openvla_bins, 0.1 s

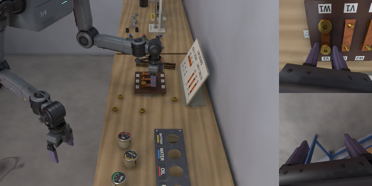R -319 241 1274, 1 81 59, 43 -54 73, 94. L 79 -58 1639, 1 81 59, 22 -58 79, 35. Base. Camera 1775, -1 -81 -59

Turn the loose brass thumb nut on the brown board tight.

128 128 128 128 128 128 255 128 128 128 127 91 101 95 128 128 128
